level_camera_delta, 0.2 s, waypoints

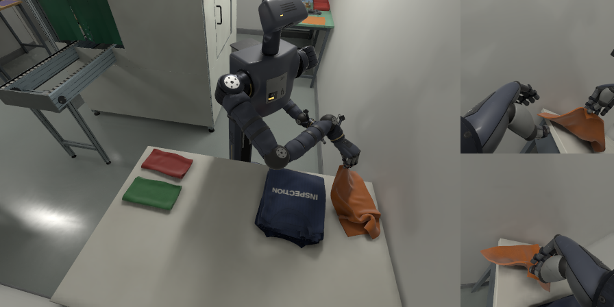R 534 795 635, 17 97 -15, 72 -23 -66, 1, tips 16 37 125, 21 54 127, 3 52 126, -13 47 122, -28 49 109. L 544 856 845, 12 17 -98, -95 31 -7, 60, tips 15 -9 125, 21 -84 125, 4 -84 125, -13 -84 122, -28 -87 109. Base. Camera 1767, -1 75 66, 100 1 0

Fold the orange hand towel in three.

R502480515498490496499t503536482i498477490m501489494r500500500l500500500 L500500500500500500501t500500500i500500500m500500500r500500500l500501500 B500500500
